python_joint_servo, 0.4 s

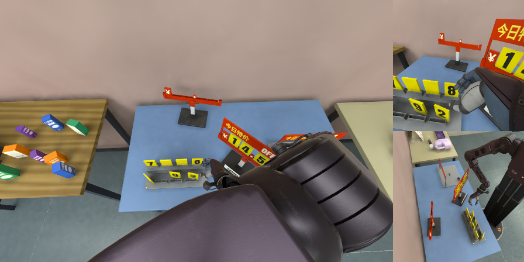R joints 4 53 -86 116 -45 -71 159, 263 -154 176, 38 44 -81, 76 -65 0, 24, tips 12 21 104, 18 58 105, 3 58 105, -10 59 103, -23 60 92. Torso joints 918. Base. Camera 106 -36 853, 42 -24 -87, -50 -87 0
arm.servo_j([0.071, 0.931, -1.493, 2.032, -0.786, -1.239, 2.769])
arm.gripper.move(0.024)
arm.move_thumb(0.012, 0.021, 0.104)
arm.move_index(0.018, 0.058, 0.105)
arm.move_middle(0.003, 0.058, 0.105)
arm.move_ring(-0.010, 0.059, 0.103)
arm.move_little(-0.023, 0.060, 0.092)
torso.move(0.918)
base.move(0.000, 0.000, 0.000)

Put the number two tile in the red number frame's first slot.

arm.servo_j([-0.002, 0.766, -1.353, 1.787, -0.827, -1.105, 2.774])
arm.move_thumb(0.013, 0.021, 0.104)
arm.move_middle(0.004, 0.058, 0.105)
arm.move_ring(-0.011, 0.059, 0.103)
